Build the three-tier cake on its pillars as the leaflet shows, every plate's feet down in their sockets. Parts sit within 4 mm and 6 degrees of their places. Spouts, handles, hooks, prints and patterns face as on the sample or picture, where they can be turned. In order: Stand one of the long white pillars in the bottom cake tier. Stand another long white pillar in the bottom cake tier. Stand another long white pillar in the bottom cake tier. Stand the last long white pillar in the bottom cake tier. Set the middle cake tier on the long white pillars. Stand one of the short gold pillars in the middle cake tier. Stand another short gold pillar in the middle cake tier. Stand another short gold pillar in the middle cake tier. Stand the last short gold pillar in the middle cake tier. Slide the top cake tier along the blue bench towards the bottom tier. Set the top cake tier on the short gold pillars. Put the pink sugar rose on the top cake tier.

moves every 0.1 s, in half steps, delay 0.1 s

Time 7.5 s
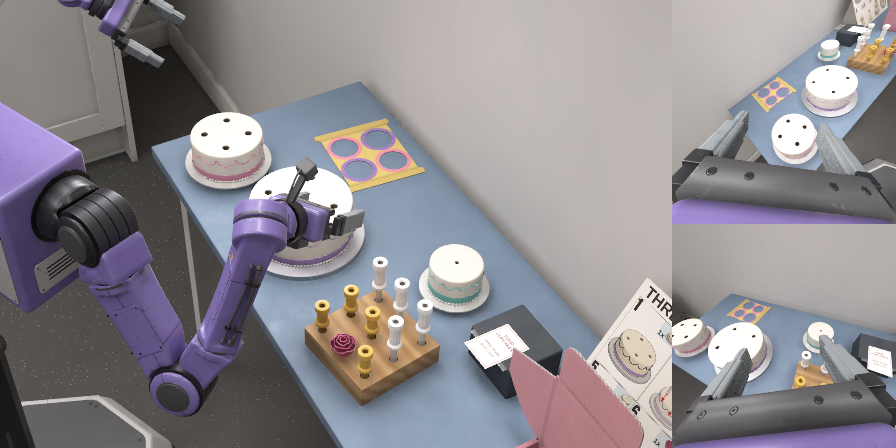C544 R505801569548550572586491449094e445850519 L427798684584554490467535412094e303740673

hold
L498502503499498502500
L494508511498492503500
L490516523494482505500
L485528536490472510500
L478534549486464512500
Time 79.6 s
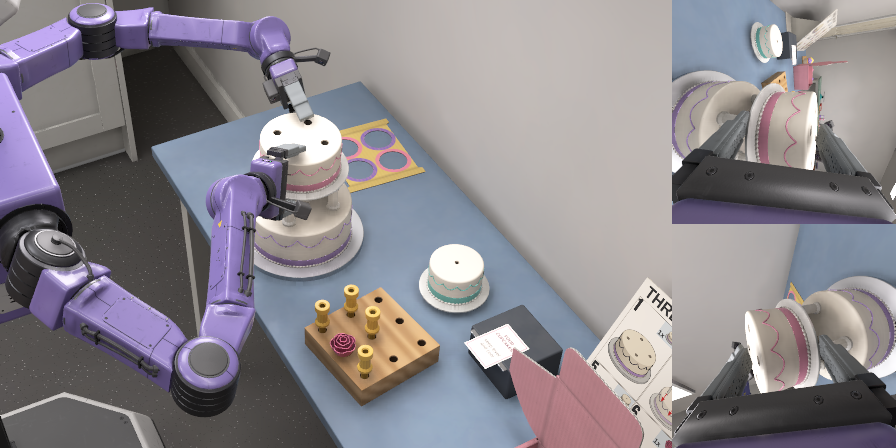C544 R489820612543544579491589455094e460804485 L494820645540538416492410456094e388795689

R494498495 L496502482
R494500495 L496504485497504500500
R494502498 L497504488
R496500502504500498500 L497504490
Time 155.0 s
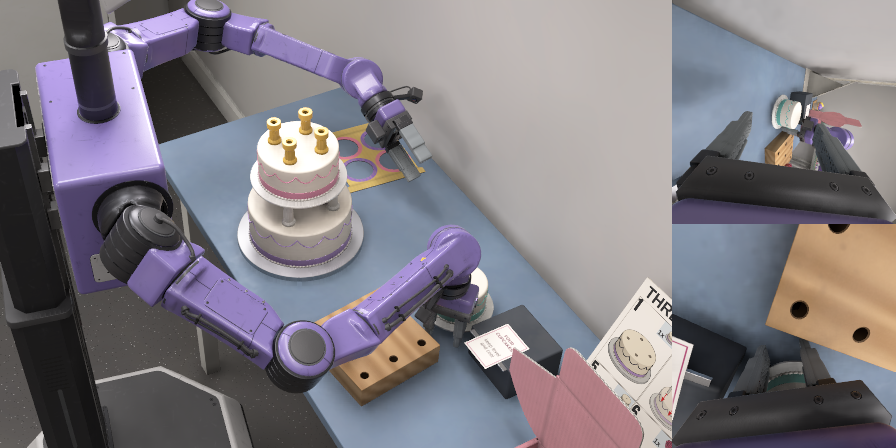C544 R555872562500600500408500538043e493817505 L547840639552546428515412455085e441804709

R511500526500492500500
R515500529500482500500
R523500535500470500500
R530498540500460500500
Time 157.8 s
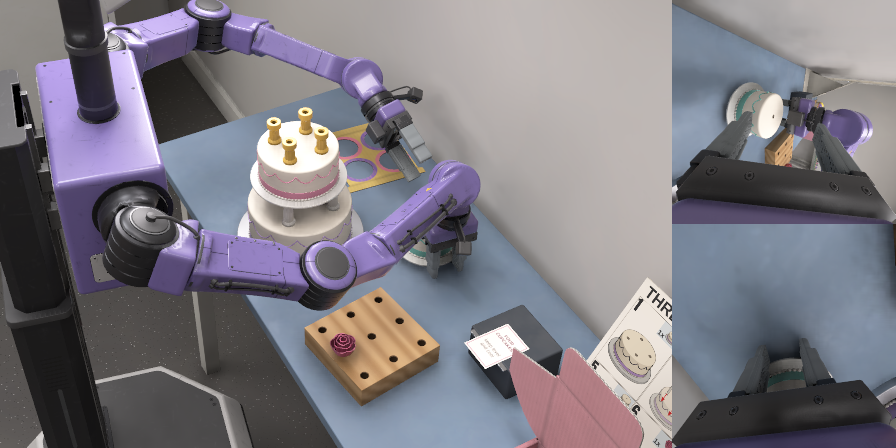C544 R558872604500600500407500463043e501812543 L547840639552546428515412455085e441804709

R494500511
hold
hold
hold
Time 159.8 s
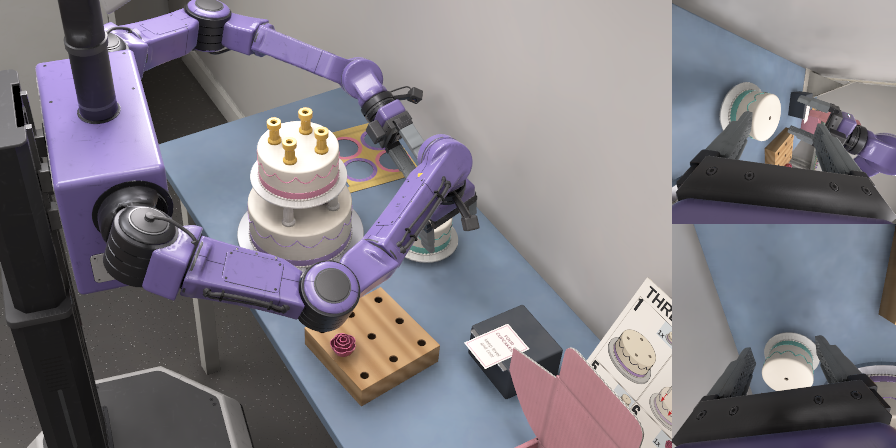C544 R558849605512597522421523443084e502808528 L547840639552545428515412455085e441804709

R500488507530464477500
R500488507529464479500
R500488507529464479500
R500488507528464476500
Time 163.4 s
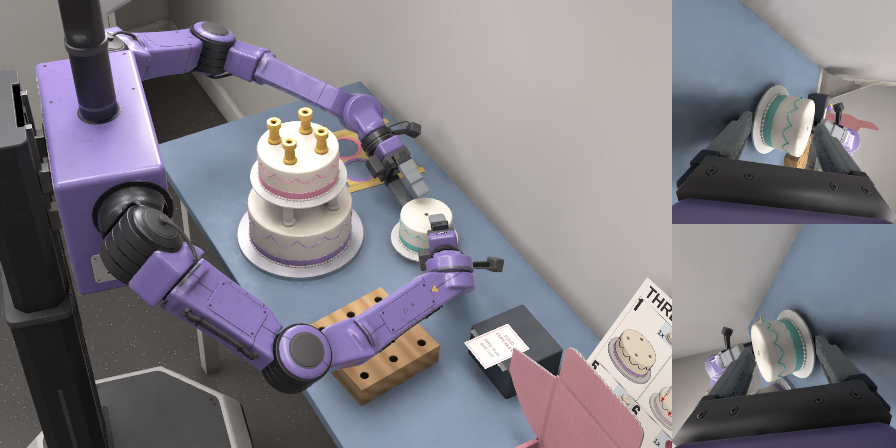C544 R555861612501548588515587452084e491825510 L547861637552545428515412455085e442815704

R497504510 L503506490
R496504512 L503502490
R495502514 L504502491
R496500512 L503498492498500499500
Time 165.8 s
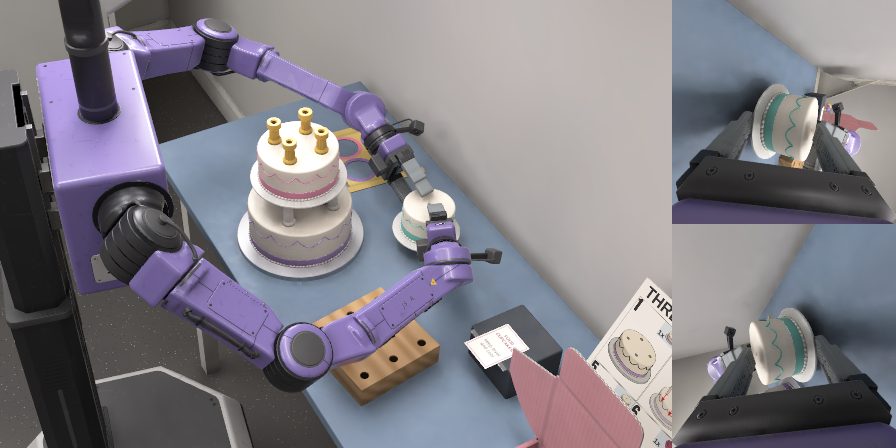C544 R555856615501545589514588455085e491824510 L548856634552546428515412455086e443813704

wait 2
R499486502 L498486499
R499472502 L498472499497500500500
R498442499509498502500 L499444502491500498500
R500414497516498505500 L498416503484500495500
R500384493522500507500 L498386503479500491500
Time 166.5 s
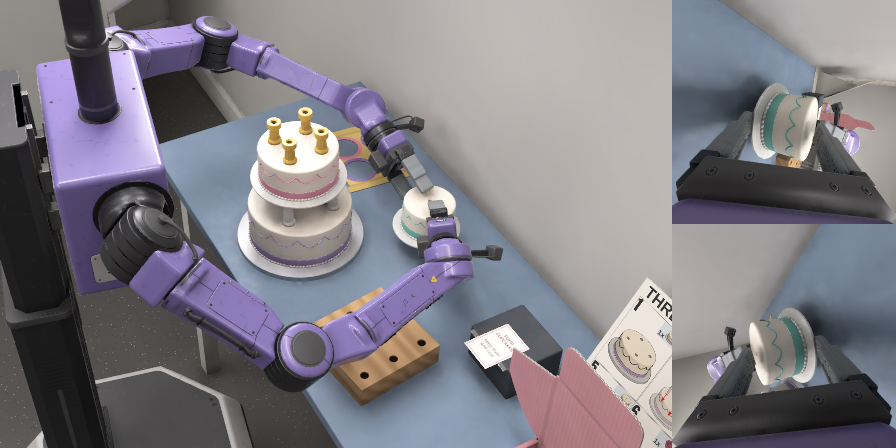C544 R555853615500545589514588455085e492823510 L548853634552545428515412456086e443812705

R502364494525500507500e507468478 L496364505474500491500
R500350493527500508500e510462477 L496350505474502491500
R500346493527500508500e513452477 L497346508474500491500
R502346491526500509500 L497346508474502491500
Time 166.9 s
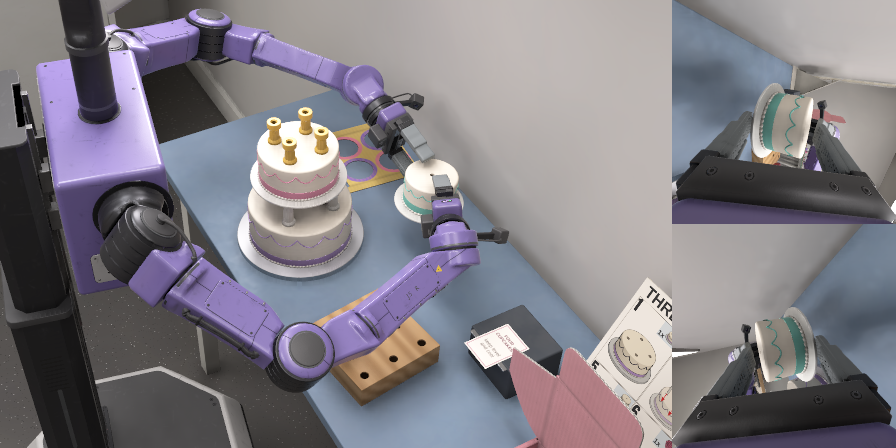C544 R555834614499534594510594467085e492819507 L548834635554534423511406467086e440809708

R502348491526500509500 L497348508474500491500
R502354491527500508500e511460488 L496354509473500492500
R502364491527500508500e509466492 L496366509473500492500
R502384491527500508500e507468490 L496384509474500491500
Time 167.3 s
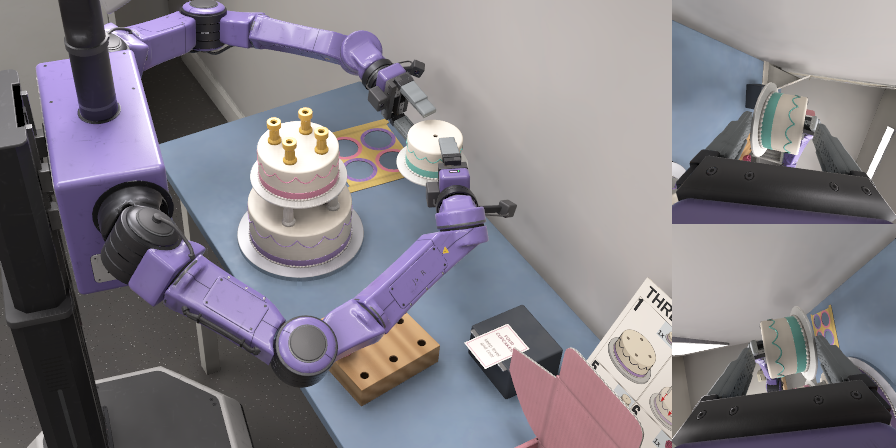C544 R555810612498520598506598480085e494813504 L548810636555520419507402480086e439804710

R502406491524500508488e505476494 L496406509474500491488
R502438491518500506500e502484494 L498438506
R501464496 L498464503
hold
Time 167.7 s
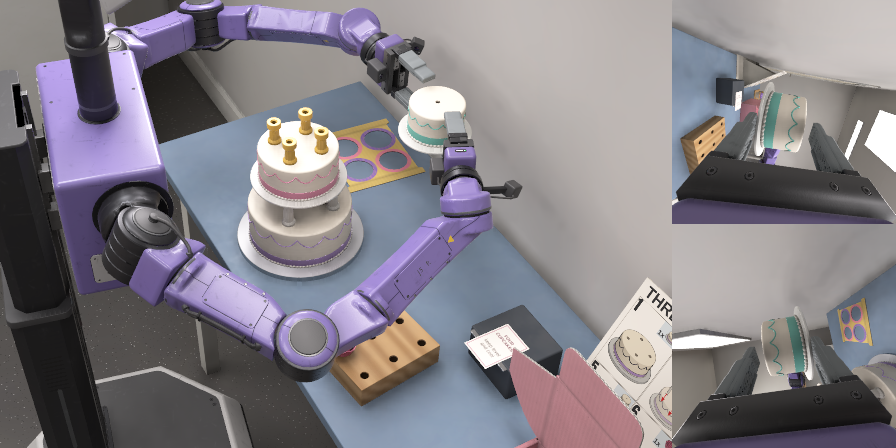C544 R556794611497507600502600493073e495808503 L547794638556507417502400493074e438804711

L499494502498500499500
hold
hold
hold
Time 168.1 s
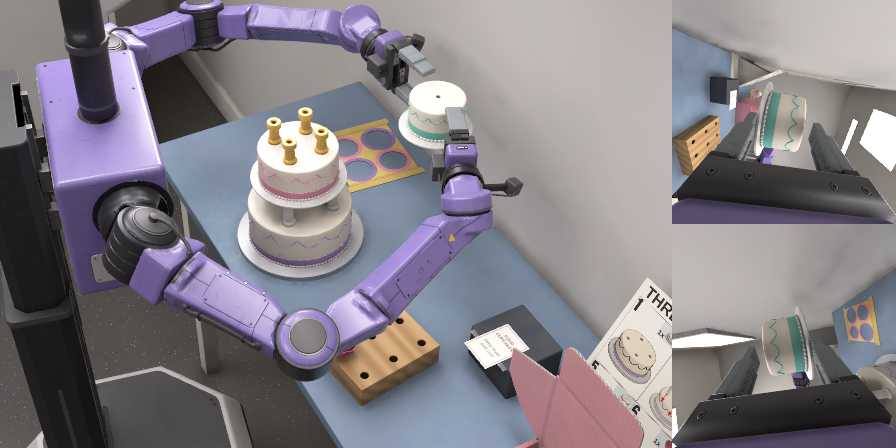C544 R556792611497505600501600495073e495808503 L547792638556505417502400495074e438804711

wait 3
B499500498
B498500495
B496500492
B495500489
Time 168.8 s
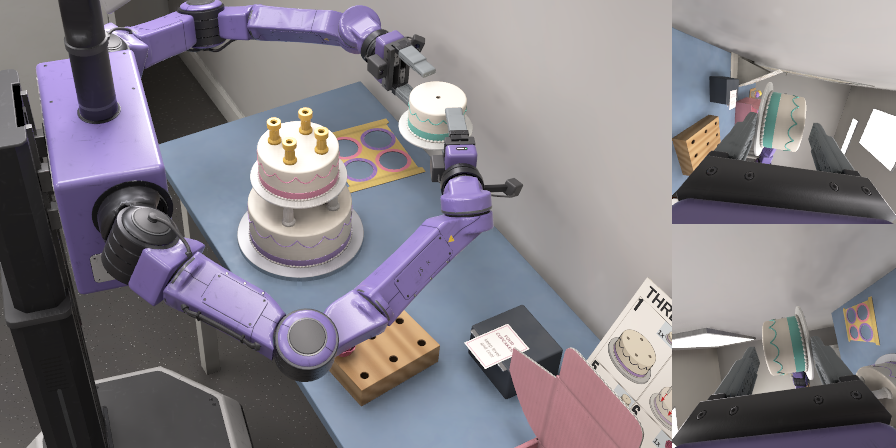C544 R556792610497505600501600495073e494808502 L547793637555505417502400495074e439804711

B494500487
B494500485
B493500484
B493500483
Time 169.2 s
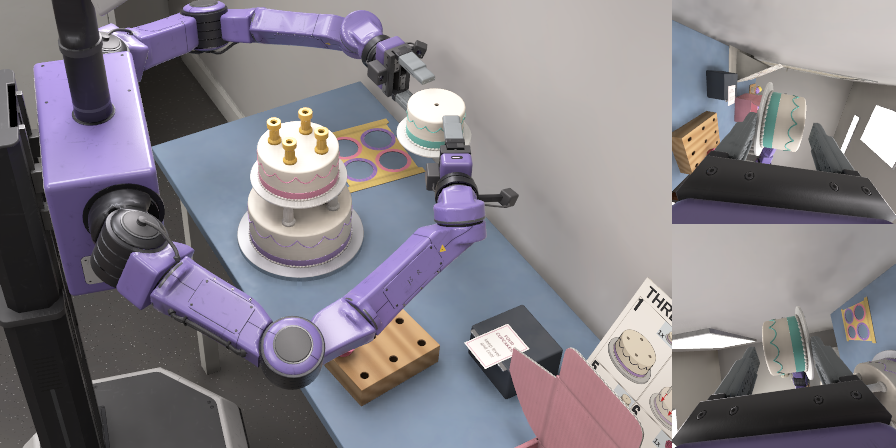C544 R554792604501505600501600495073e489808498 L547792631552505415502400495074e441804708

B492500482
B492500482
B492500482
R498498499 B492500483
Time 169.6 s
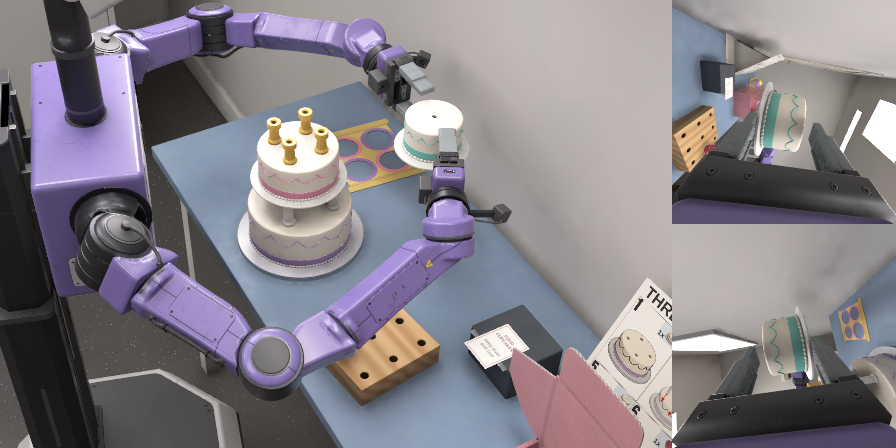C544 R552792596506505600501600495073e482808493 L546792623548505412501400495074e444804705

B492500484
B493500485
B494500487
B495500489
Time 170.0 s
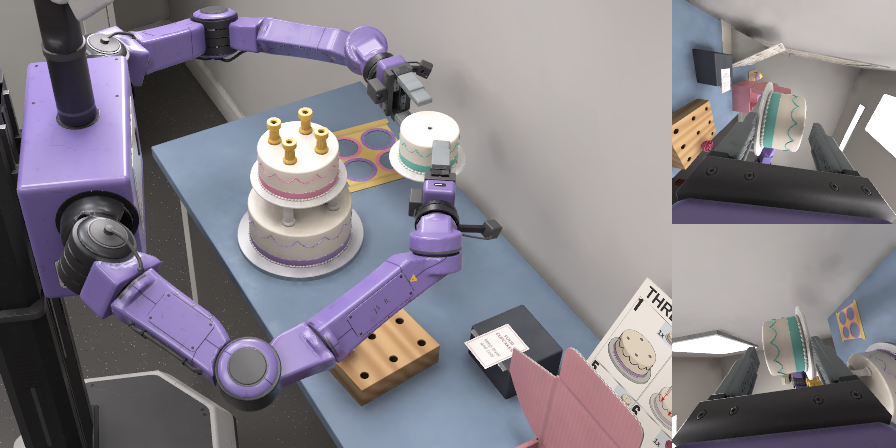C544 R549792588510505599500600495073e474808489 L544792616544505410501400495074e446804702

B496500491
B497500493
hold
B499500499
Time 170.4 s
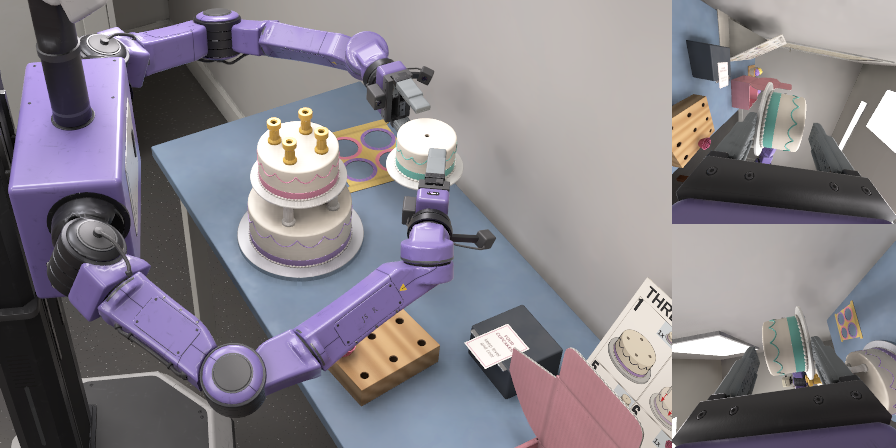C544 R547792583513505599500600495073e470808486 L543792611541505409501400495074e447804701

B499500498
B498500496
B497500493
B496500490
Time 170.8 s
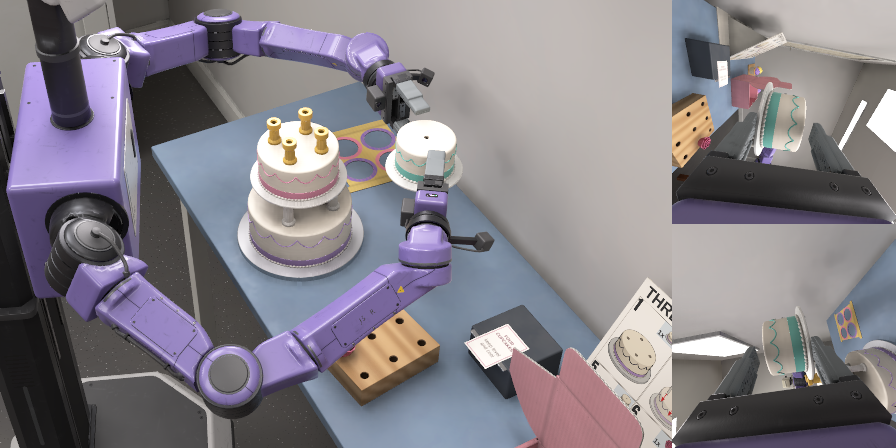C544 R547792582514505599500600495073e468808485 L543793610541505409501400495074e448804700

B495500487
B494500485
B493500484
B492500483
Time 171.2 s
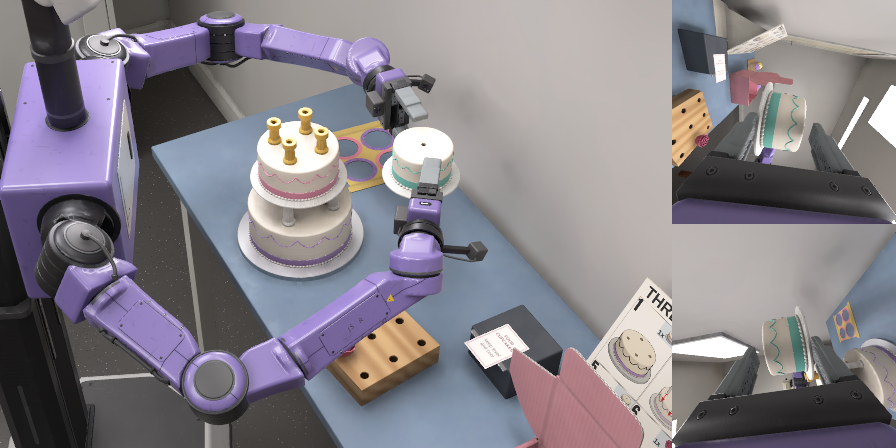C544 R544792576517505598500600495073e463808483 L541792605538505408501400495074e449804698

B492500482
B492500482
B492500482
B492500483
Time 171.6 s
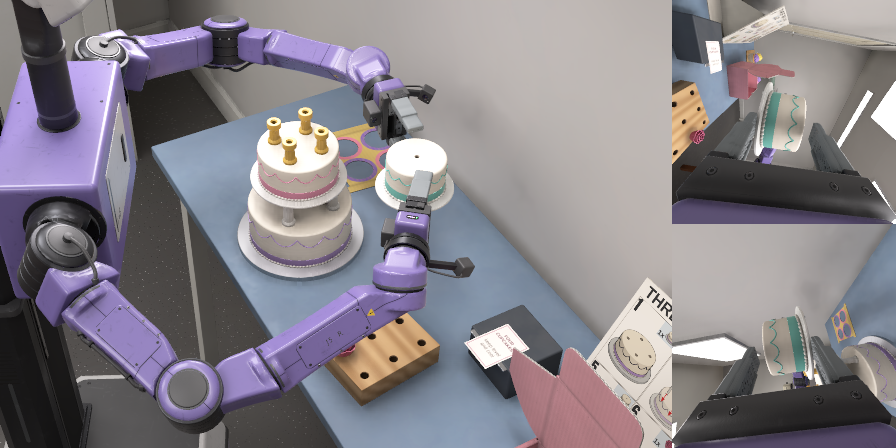C544 R540792568522505597500600495073e455808479 L539792597533505406500400495074e452804694

B492500484
B493500485
B494500487
B495500489
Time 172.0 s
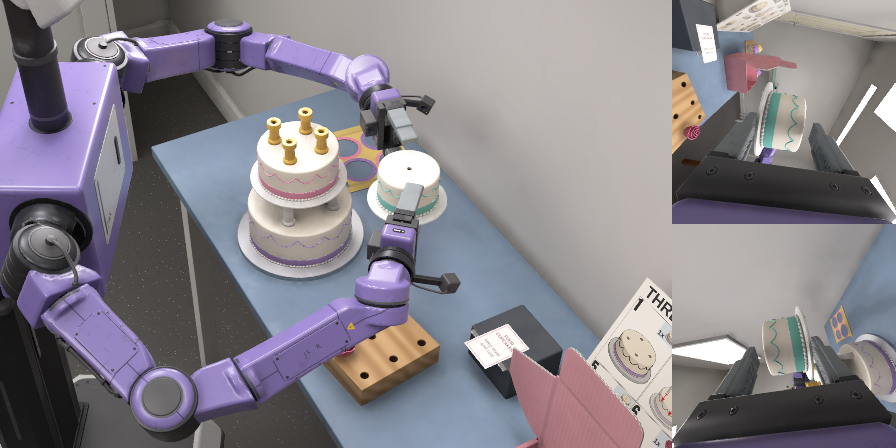C544 R536792561526505596500600495073e447808475 L536792589529505404500400495074e453804691

B496500492
B498500494
hold
B499500497
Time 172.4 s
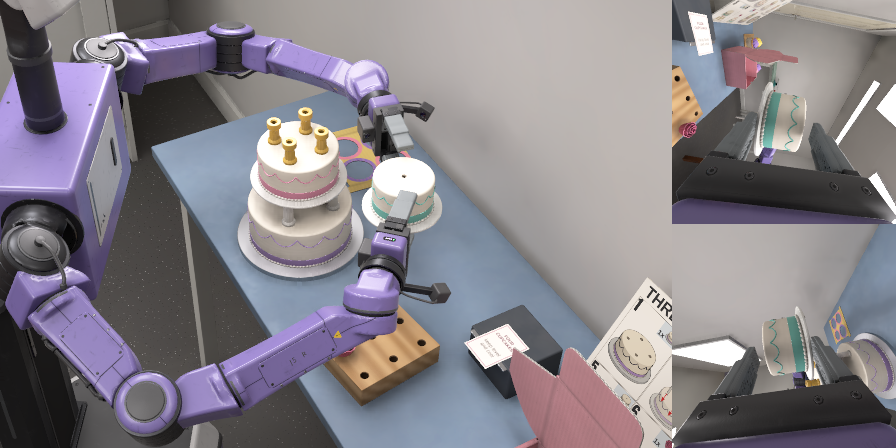C544 R534792557529505596499600495073e442808474 L534792585526505404500400495074e455804689

B497500495
B495500491
B496500491
hold
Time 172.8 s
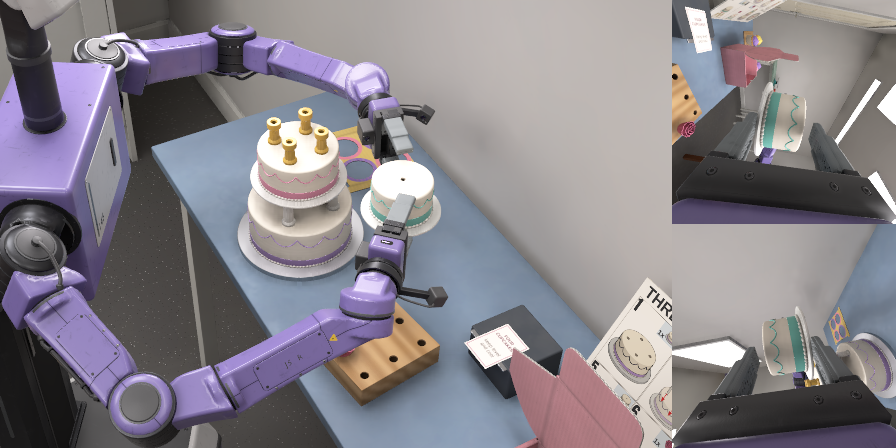C544 R533792555530505595499600495073e439808473 L534793583525505403500400495074e455804688

hold
hold
hold
hold
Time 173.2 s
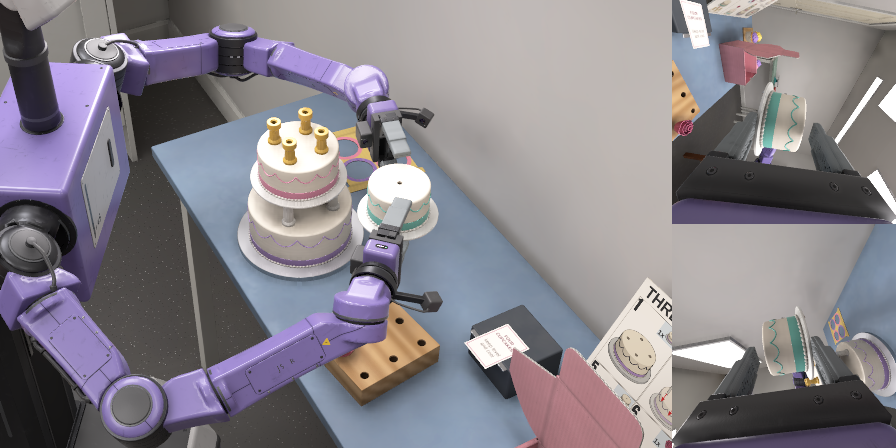C544 R532792553531505595499600495073e438808472 L533793582524505403500400495074e456804687

hold
hold
hold
R499486504493500500505 L498486499507500500504
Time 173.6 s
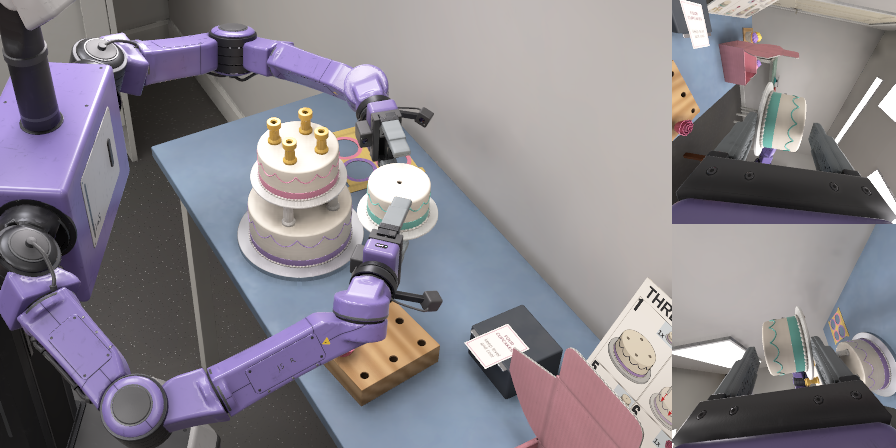C544 R532792553531505595499600495073e438808472 L533792582524505403500400495074e455804687

R497472508484500501510 L497470498516500499509
R489452522477502500500 L489452504523502500500
R477442537474504501500 L480442517524504498500
R457450563474508501500 L465452543526508499500
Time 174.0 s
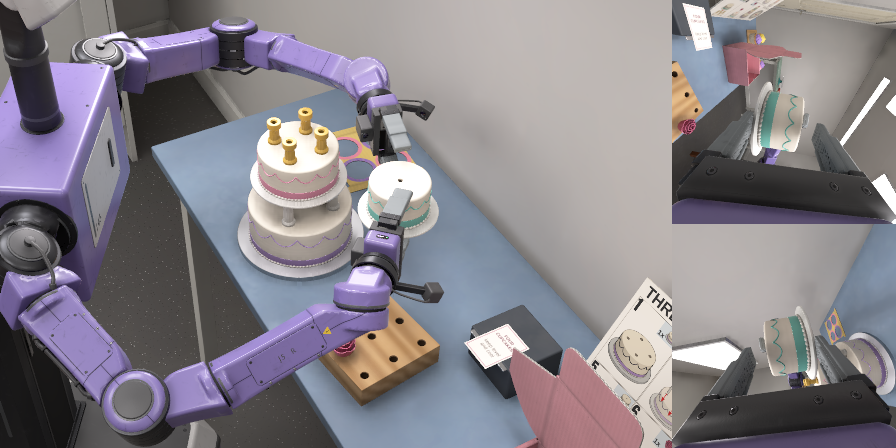C544 R532789554531511594499599489083e439804472 L533789582524511404500401488083e456799688

R439468587476512502500 L449468567524512498500
R426484604476516502500 L438486586525516497500
R419494614478516503500 L432494594522518497503
R416496614483518502500 L428498598517520498500
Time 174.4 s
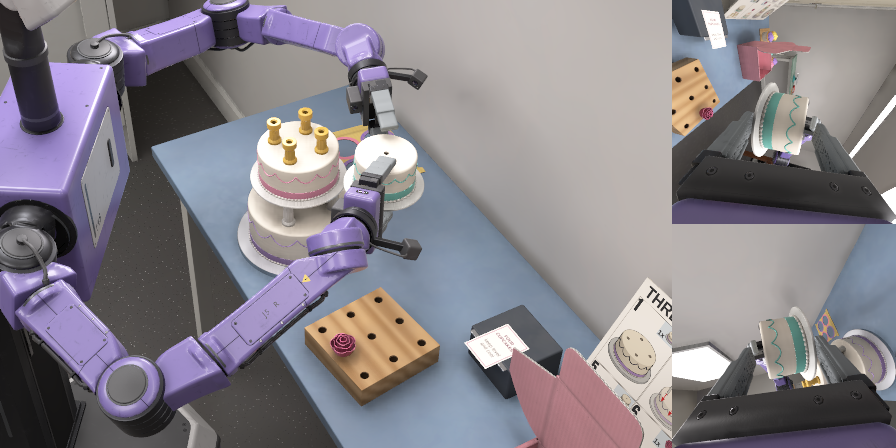C544 R524783566536525590497597475083e439795470 L526783590519524405498403475083e453791694

R414498613492518501500 L427498603510520500500
R413498612497518500500e515446516 L426498604503520500500
R413498612502516501500e525456529 L426498607500520500500
R413498612502516501500e537468543 L426498607500520500500
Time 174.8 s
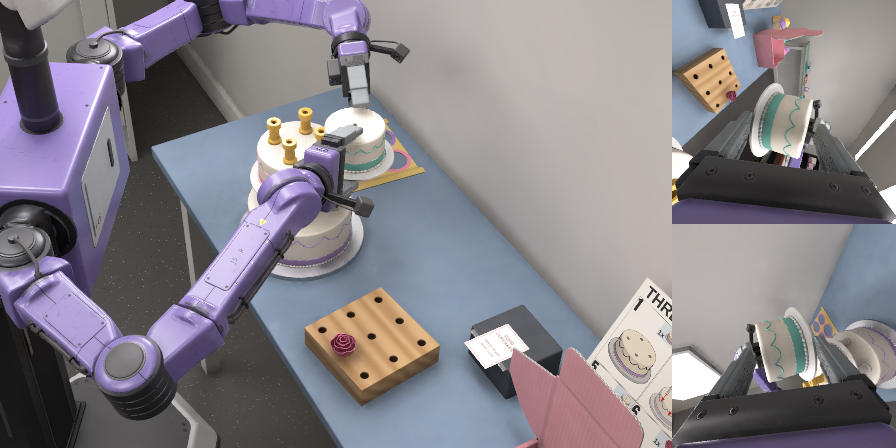C544 R511783584545532584493594468083e440785471 L516783606510532406494406468086e443789703

R415496612502518501500 L427498606500520500500
R418496608503518500500 L429498604500520500500
R421494604503518500500 L431500601500518500500
R430496592503516500500 L438502589500516500500
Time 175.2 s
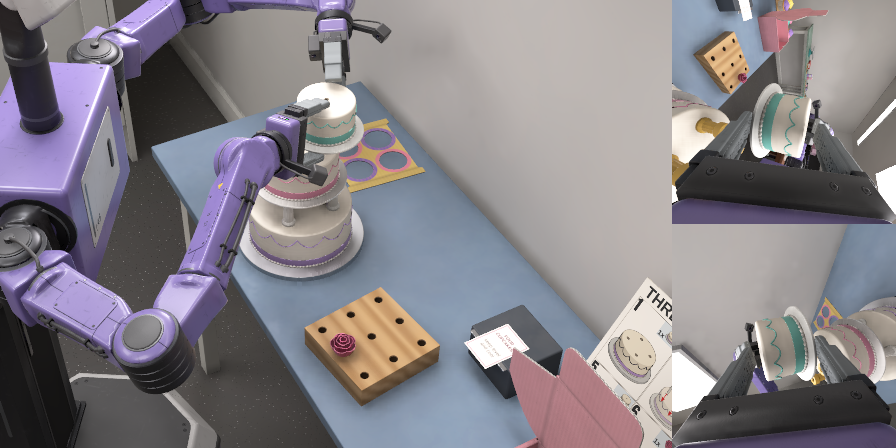C544 R498784602552533579490594468083e447780479 L505783623501532405491406468086e431789711

R439502577501512498500 L446506575497514500500
R457520553501510498500 L461520551497512500500
R473536532 L476536532
R488540516 L489540514
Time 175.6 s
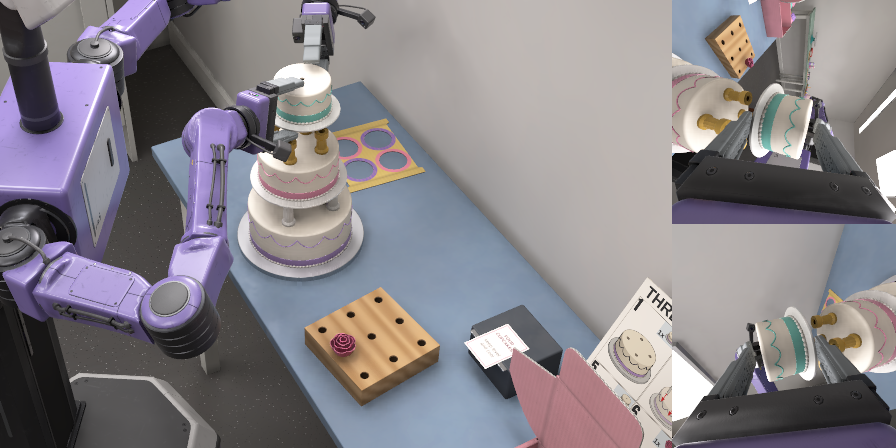C544 R488784615558532575488594469083e454778490 L496784636494532405489406469086e422788715

R495536506 L496536505
R499522502 L497522500
hold
hold
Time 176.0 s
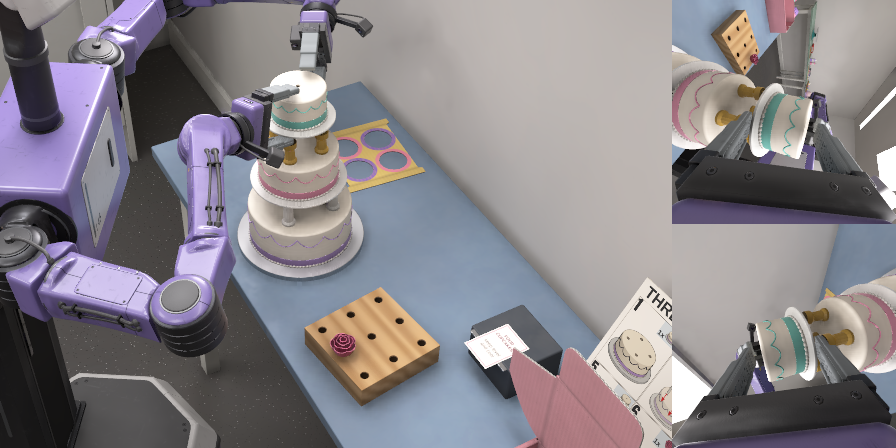C544 R486790617559531574488595470083e455781493 L495790638492531405488405470087e420789716

hold
hold
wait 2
R498502499500498500500 L496502499500500500500
R497506498 L496504499500498500500
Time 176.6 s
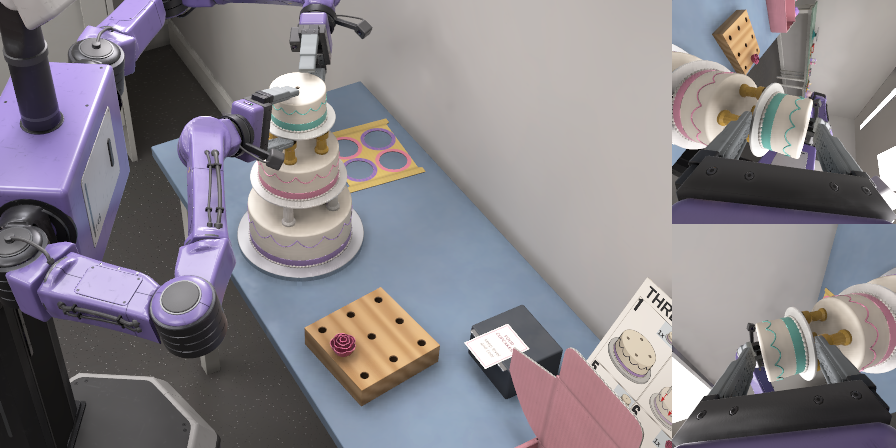C544 R486791617559531574488595470083e455781493 L495791638492531405488405470086e420789716

R496512499 L494508498
R496514499500498500500 L496510499500496500500
R497512500 L496510499
R500510500 L497508500
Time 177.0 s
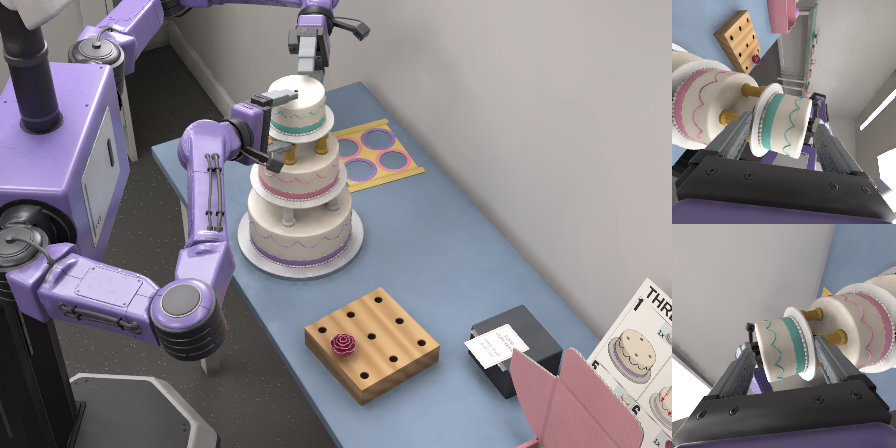C544 R486793617558532575488594469083e455782492 L494792638494531405489405469086e419789716

hold
L498502499
hold
hold
hold
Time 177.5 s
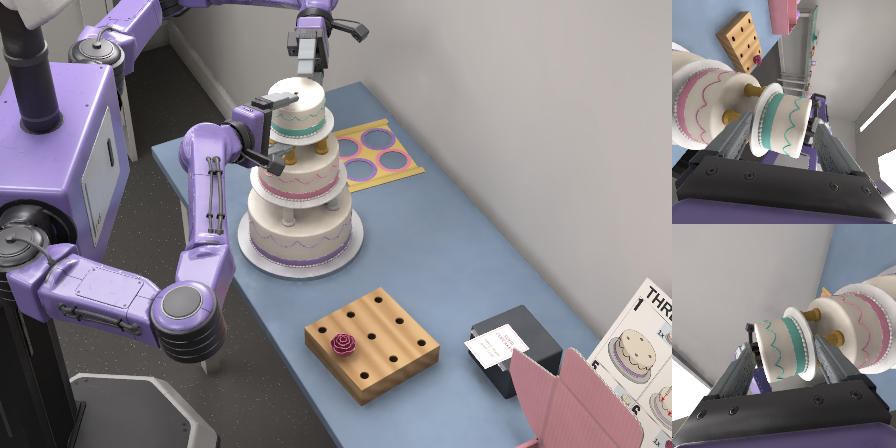C544 R486794617558532575488594469083e455783492 L494793638494532405489406469086e418789716

R498502499 L500502500
R498504496 L500504500
R498508496 L500508503
R496508495 L500510503
R496510495 L502510504
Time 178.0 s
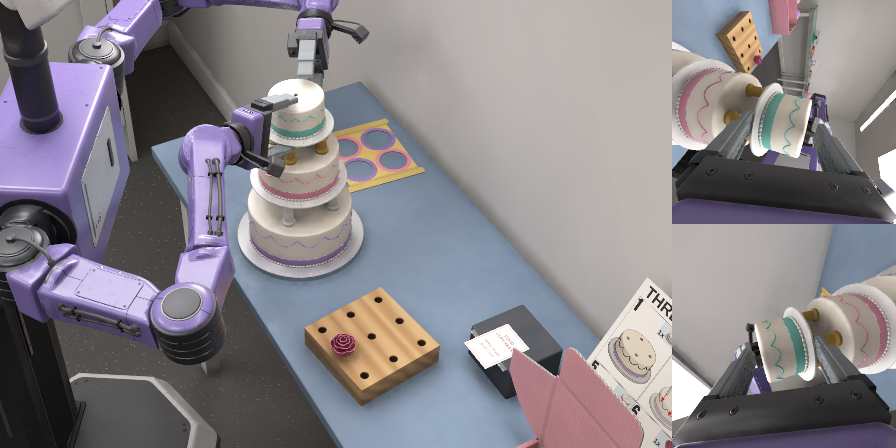C544 R486795617558532575488594469083e455783492 L494794639494531405489405469086e418789716

R496508495 L502508504
R494504491 L503504510
R494502488500500500503 L503502512
R495500484 L505498516
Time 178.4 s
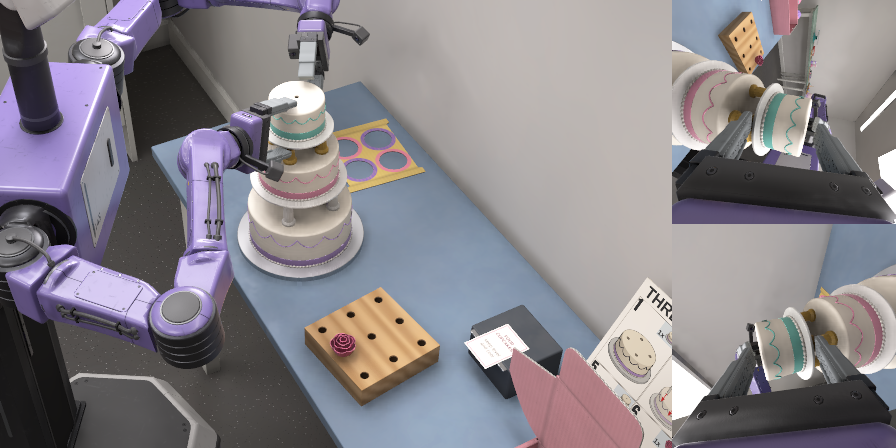C544 R485796616558531575488595470084e455784491 L494795639494531405489405469086e418789716

R493498482 L507498518
R494498481 L505496516
R493498482 L506498515
L504498511
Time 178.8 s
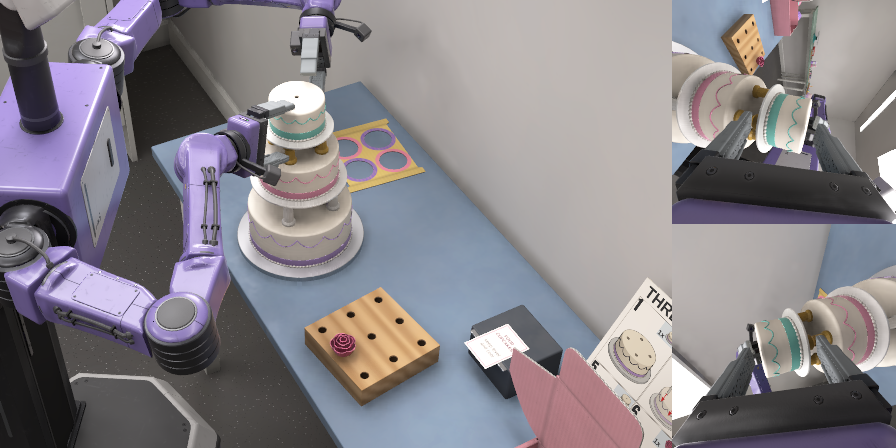C544 R484796613558532575488595470086e454784488 L495795642494531405489405469086e418789716

R498498493
hold
hold
hold
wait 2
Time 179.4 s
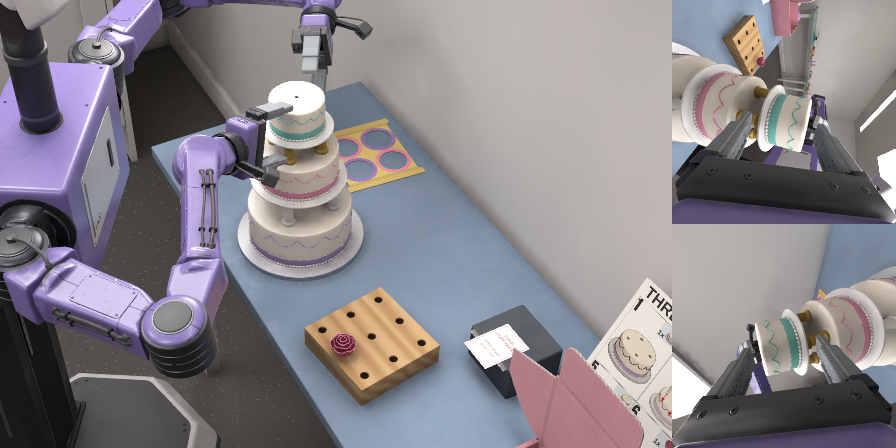C544 R484795612558532575488595470086e453784487 L496795643494531405489405469086e418789716

R491494488 L501494516
R483486477 L503486530
R475468466 L503468542
R475454463498498499484 L503452542503500500500
R488460463491494498500 L512456537510496497500
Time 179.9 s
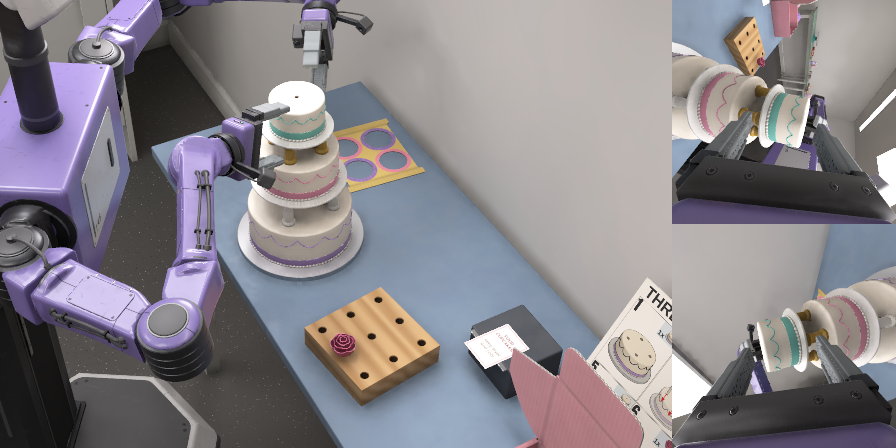C544 R482794609558531575488595470086e451783484 L496793647494531405489405469086e418789716

R503478462484488495500 L523474530519492494500
R519510454475482493500 L535504529530488493500
R529534445467476490500 L544524531538484489500
R533550437463472489500 L549540535544480488500
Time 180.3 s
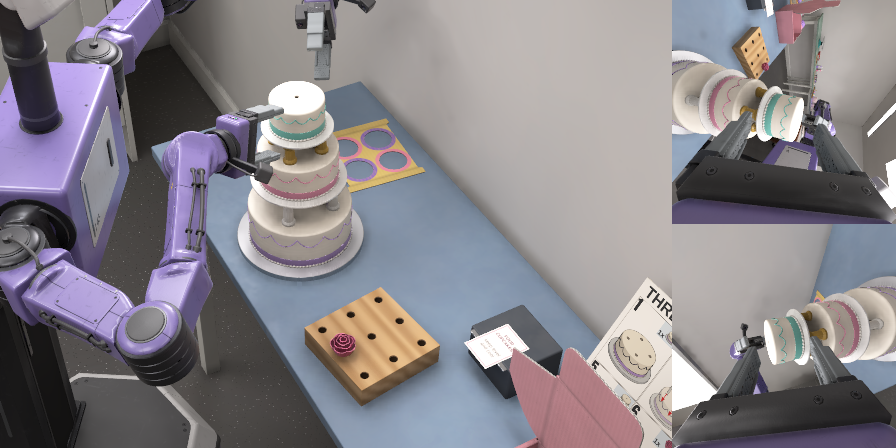C544 R481789603555536576492592462070e446779478 L499788652498539408488409461086e419787716

R534556433461472488500 L552544537545480487500
R534558433460470487500 L553546540547478488500
R535558431460472487500 L554546541547480488500
R535558431458470489500 L554546541547480488500
